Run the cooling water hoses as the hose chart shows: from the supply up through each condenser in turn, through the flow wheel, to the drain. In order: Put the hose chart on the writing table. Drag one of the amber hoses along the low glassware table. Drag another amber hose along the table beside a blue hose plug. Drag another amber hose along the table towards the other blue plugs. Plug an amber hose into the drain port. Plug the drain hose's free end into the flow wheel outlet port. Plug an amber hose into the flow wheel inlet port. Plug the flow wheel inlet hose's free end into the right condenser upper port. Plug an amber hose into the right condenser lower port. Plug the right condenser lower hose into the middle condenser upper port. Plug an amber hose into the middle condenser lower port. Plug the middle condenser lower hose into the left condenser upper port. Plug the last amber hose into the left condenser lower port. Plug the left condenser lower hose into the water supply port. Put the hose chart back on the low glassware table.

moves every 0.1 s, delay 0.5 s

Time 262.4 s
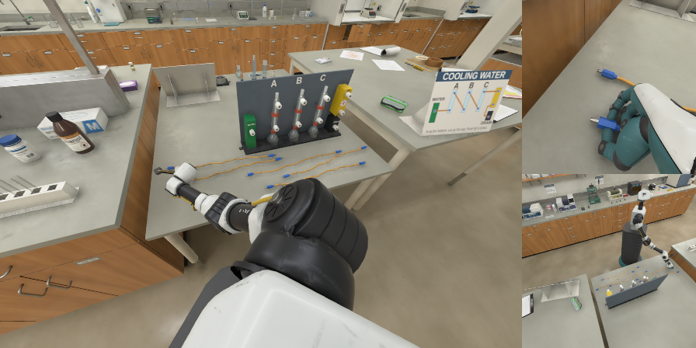C550 R397679382458590489475500597004t517533607i519558608m506545562r490543556l478542551e478616307 E436549

Rt500495500m500499507r500499504l501498506
R500495499t500497500m500500505r500500503l500500503
R500488499t500499500i500499500m500501504r500500502l500500503
R502480500500499500500t500503500r500500502l500500502
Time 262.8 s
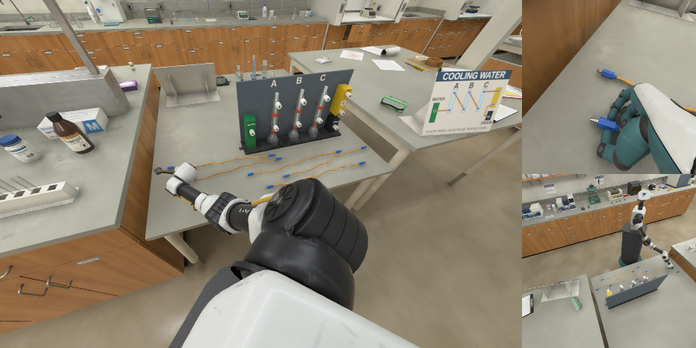C550 R398679382458590489475500597012t517527607i519564607m506544564r490542557l478541552e478616307 E436549

R504475501500498500500t500505500r500500502
R506477501500496500500r500500502
R507481501500495500500r500500502l501500501
R506487500500496500500r500500502
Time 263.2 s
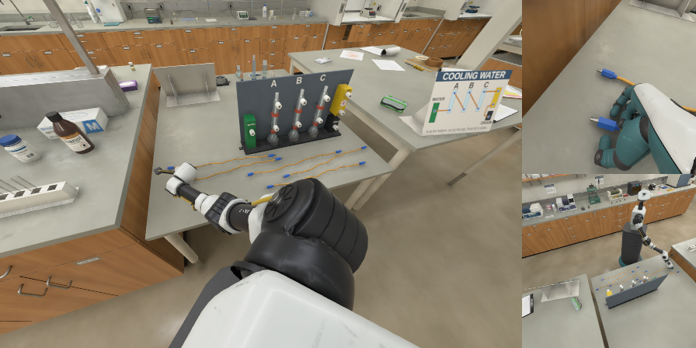C550 R397678382458590489475500597019t517521606i517568608m506543573r490540562l478540557e479616307 E436549

hold
hold
R500497499
hold
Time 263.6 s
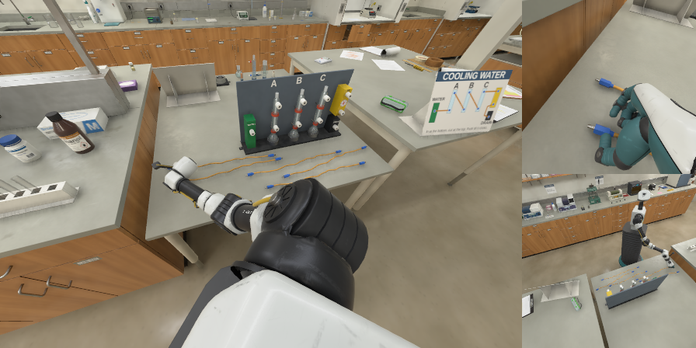C550 R399670383458590488471500596015t517526606i517567608m506544574r490540564l478539559e484618308 E436549

B500501499
B504504490
B510511475
B516518458
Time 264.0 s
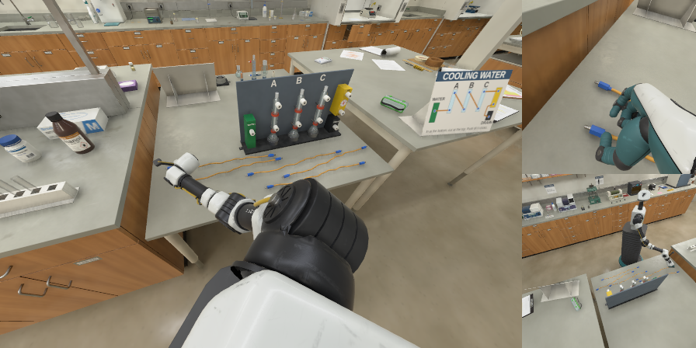C550 R400668383459590486469500595014t517526606i517567608m506544574r490540566l479539559e485619309 E436549

B520524445
B524527438
R500499499 B524527438
B522525442
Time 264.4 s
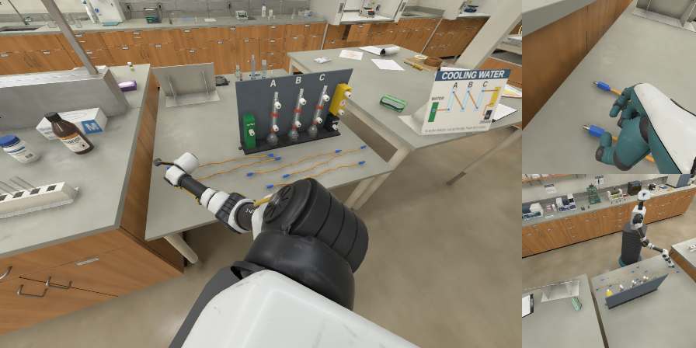C550 R399668383458590486469500595014t517526606i517567608m506544574r490540566l479539559e484619308 E436549

B518521452
B513514466
B506506485
hold
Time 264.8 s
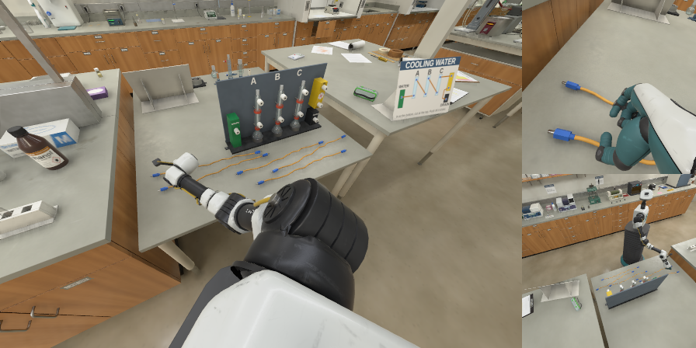C550 R400668383458590487469500595014t517526606i517567608m506544574r490540566l479539559e485619309 E436549

hold
hold
hold
hold
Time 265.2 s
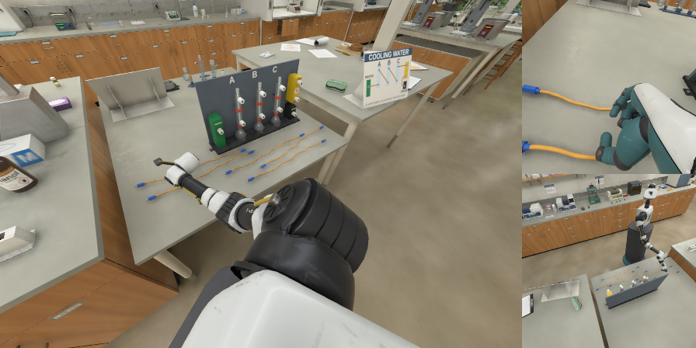C550 R401668384459590486469500595014t517526606i517567608m506544574r490540566l479539559e487619310 E436549

hold
hold
hold
R505492501
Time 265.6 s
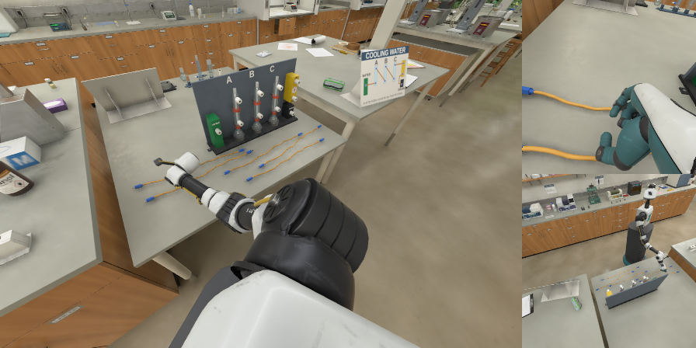C550 R400668383458590486469500595014t517526606i517567608m506544574r490540566l479539559e485619309 E436549

R510487503500499500500
R522490508499497500500
R533498512498495500500
R543505516498493500500
